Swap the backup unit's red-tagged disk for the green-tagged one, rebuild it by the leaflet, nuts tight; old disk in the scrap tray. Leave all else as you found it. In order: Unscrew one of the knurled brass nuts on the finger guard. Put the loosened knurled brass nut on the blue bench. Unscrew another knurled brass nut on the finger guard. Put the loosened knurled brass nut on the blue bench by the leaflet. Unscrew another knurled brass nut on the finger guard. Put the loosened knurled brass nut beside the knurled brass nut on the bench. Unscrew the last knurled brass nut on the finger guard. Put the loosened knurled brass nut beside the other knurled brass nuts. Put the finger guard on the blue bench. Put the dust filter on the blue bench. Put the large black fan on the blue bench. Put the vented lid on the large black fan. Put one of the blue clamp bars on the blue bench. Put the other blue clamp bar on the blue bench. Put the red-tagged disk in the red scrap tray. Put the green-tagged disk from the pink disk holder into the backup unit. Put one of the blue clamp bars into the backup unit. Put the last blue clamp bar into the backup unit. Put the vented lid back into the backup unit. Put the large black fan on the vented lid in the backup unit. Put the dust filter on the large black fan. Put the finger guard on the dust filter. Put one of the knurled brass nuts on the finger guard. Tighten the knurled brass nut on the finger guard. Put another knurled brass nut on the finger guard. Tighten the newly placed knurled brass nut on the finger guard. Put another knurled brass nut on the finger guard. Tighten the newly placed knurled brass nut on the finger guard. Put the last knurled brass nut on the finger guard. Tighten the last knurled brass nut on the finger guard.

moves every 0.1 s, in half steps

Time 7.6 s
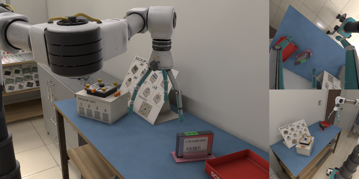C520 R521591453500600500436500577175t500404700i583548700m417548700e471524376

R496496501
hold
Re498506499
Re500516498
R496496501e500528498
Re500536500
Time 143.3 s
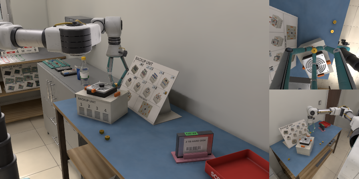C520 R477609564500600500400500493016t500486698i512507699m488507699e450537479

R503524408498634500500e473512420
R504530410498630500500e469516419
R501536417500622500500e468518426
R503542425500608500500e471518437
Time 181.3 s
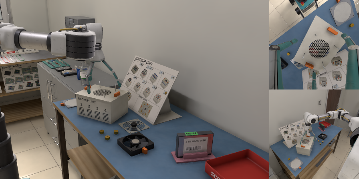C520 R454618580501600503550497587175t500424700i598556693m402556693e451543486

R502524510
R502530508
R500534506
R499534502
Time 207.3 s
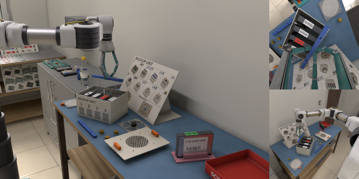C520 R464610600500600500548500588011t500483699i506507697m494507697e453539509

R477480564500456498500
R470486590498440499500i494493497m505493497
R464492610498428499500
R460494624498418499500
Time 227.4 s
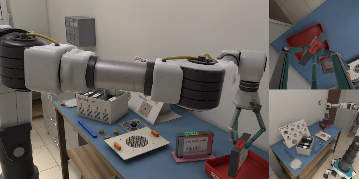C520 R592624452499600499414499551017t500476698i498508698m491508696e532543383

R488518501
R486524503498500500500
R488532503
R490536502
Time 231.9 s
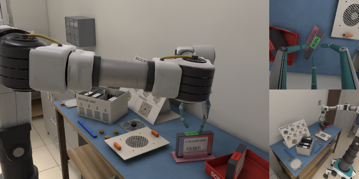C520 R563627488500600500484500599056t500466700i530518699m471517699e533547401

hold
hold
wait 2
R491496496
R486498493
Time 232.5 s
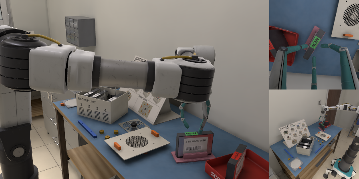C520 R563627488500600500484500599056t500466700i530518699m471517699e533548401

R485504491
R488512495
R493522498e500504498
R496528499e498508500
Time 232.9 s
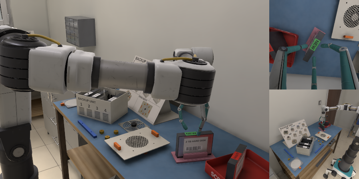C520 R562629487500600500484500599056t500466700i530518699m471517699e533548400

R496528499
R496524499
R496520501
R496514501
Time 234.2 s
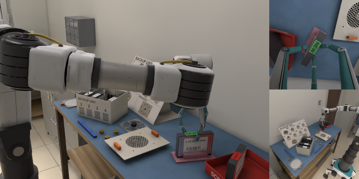C520 R561635487500600500484500599043t500473700i525514699m476514699e532550400

Rt500505500i496498500m504498500
Rt500505500i496498500m504498500
Rt500505500i496498500m504497500
Rt500500499i496497500m504497500
Rt500499500i501500500m504497500
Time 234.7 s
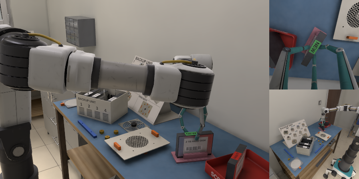C520 R561635487500600500484500599035t500476700i520512700m480512700e532550400

Rm505496500
Rm505496500
Rm505496500
Rm506495499
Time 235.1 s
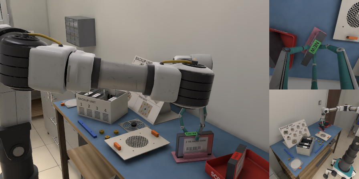C520 R561635487500600500484500599034t500475700i522513700m484511701e532550400

Rm506495499
Rm506495499
Rm506495499
Rm506494499
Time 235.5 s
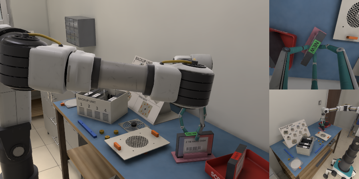C520 R562635487500600500484500599032t500474700i522513700m488510701e532550400

Rm506494499
Rt500502499m506494499
Rm507493498
Rm507493498
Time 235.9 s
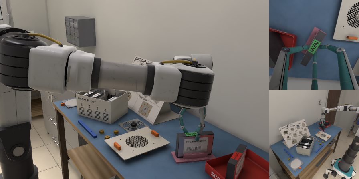C520 R562635487500600500484500599030t500473700i522513700m491508701e532550400

Rt500502499m507493498
Rt500509498i491494498m511491495
Rt500525492i472483489m528480484
Rt500539485i457475478m542471471
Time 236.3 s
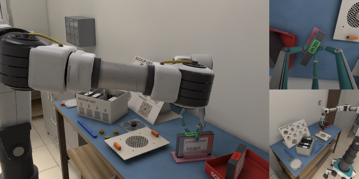C520 R562635487500600500484500599017t500475699i509508696m501508698e532551400

Rt500543481i464476478m540468469
Rt500541482i465476478m538468470
R498494500500498498500t500539483i465476478m537466470
R498488500t500539484
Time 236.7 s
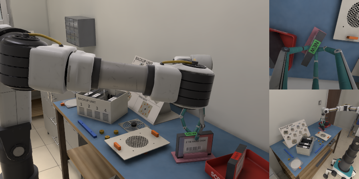C520 R561635487500600500484500599017t500477698i508509696m501509698e532551400

R498482500
R498474500m536465470
R496464501
R496452501
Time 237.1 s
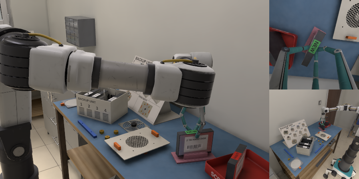C520 R562632487500600500483500599017t500476698i508508696m502509698e532550400

R496438501m535464470
R498424500
R496412499
R496402499m534463470e503454497
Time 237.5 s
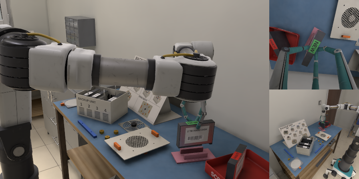C520 R562621487500600500483500599017t500476698i508508696m502508698e533546399

R496392499
R496386501
R496386501m533462470
R496394501
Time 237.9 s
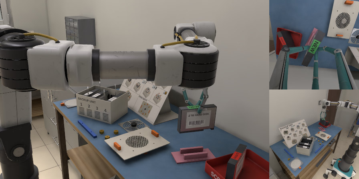C520 R562604487501600500483500599016t500476698i508508696m502508698e533538399

R496402501
R496416501m533461470
R496428501
R496442501
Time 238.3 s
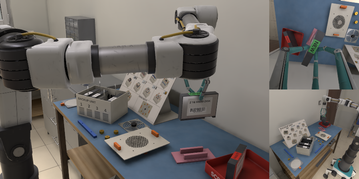C520 R562591487500600500483500599016t500476698i508508696m502508698e533532400

R496454499m532461471e499478502
R496466499e497482503
R496474501e498486500
hold
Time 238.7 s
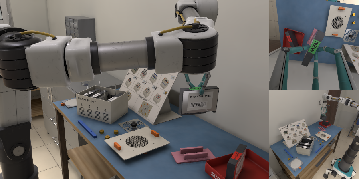C520 R562586487500600500483500599016t500476698i508508696m502508698e533529400

Rt501540483m531460471
hold
R496492499
hold
Rt501541484m530460472
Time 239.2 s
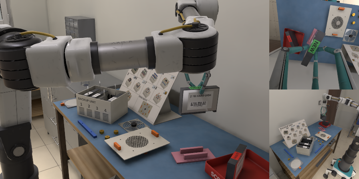C520 R562586487500600500483500599016t500475698i508507695m501507698e533528401

hold
R496494501500500500500
B500504500
B499511499
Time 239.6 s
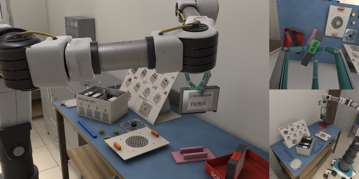C520 R562586487500600500483500599016t500475698i508507695m501507698e533528401

B499520499
Rt501541483m529459472 B499529499
B499537499
B498544498
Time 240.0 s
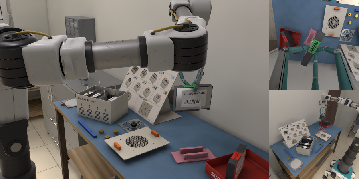C520 R556586495500600500483500599015t500475698i507507695m501507698e526528410

B497551498
B497557497
Rt501542483m528459473 B497561497
B497565497
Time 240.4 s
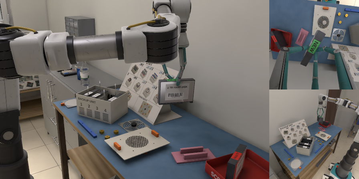C520 R541586513500600500484500599015t500474698i507507695m501506698e512528428

B497569497
B497573497
B496575497
B496575497
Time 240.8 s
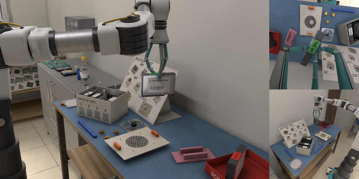C520 R524586535500600500485500599015t500474698i507507695m500506698e494528450

B497574497
Rt501542483m527458473 B497573497
B497571497
R497494497 B497567497
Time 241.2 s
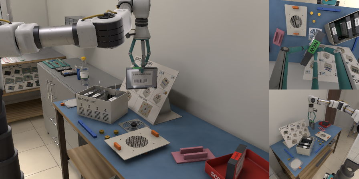C520 R507586558500600500486500599015t500474698i507507695m500506698e475528473

Rt501542483 B497563497
Rt501542483m527458474 B497558497
Rt501542483m526458474 B497552498
Rt501542483 B498545498
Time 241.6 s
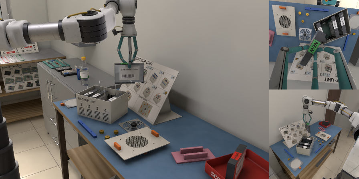C520 R492586577500600500487500599015t500474698i506506695m500506698e461528491

Rt501543483 B498538499
Rt501543483 B499530499
Rt501543483 B499522499
Rt501543483 B500513499
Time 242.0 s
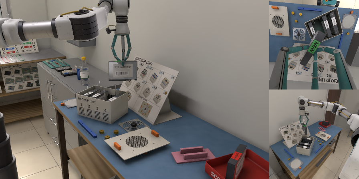C520 R485586587500600500487500599014t500474698i506506695m500506698e453529501

Rt501543483
Rt501543483
Rt501543483
Rt501543483
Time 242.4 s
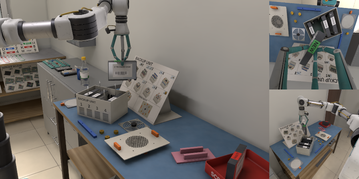C520 R485586587500600500487500599014t500474698i506506695m499506698e452529502

Rt501543483m526458474
Rt501543483
Rt502543482
Rt502543482
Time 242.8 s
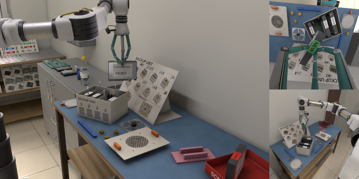C520 R485586587500600500487500599014t500474698i505506695m499506698e452528502

Rt502543483
Rt502543483
Rt502543483
Rt502543483i469479480
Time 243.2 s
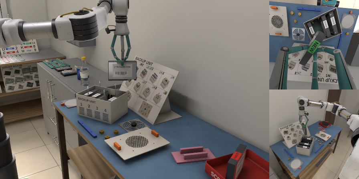C520 R484586587500600500487500599014t500473698i505506695m499505699e452528502

Rt502543483
R492494500500496500500t502543483m527459474
R477496498500480500500t502543483
R457498495500460500500t502543483
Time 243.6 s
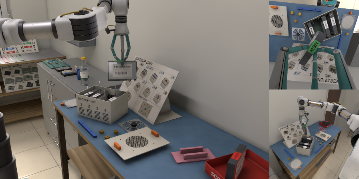C520 R484586587500600500486500599014t500473698i504506694m498505699e452529502

R433500490500434498500t502543483
R418502488501416498500t502543483
R408504487501406498500t502543482
R410508488502406500500t502543482e499512465
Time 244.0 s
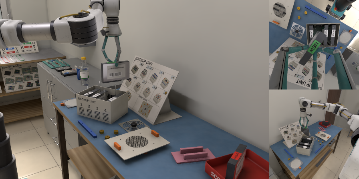C520 R473587586501600501446500584013t500473698i503506694m498505699e452531496

R423510489500420500500t502543483e501510471
R440510493500440500500t502543483e499506480
R460508496500462500500t502543483e500506484
R475504498500478500500t502543483
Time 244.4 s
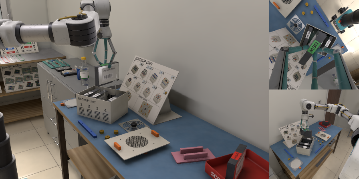C520 R462590584501600502418499557013t500473698i503506694m498505699e452532493

Rt502543483
Rt502543483
Rt502543483
Rt502543483
Rt502543483
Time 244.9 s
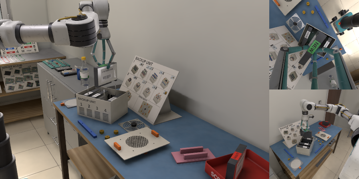C520 R461590584500600502416499554013t500473698i503506694m498505699e452532492

Rt502543483
Rt502543483
Rt502543483
Rt502543483
Rt502543483
R494494501t502543483
Rt502543483
Rt502543483
Rt502543483
Rt502543483
Rt502543483
Rt502543483
R496492499500494498500t502543483
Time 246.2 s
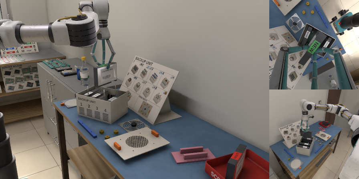C520 R461590584500600502416499553013t500473698i503506694m498505699e452532493

R496492499501484498500t502543483
R495492497501478498500t502543483
R495494497501480498500t502543483
R495494497500486498500t502543483m527460474
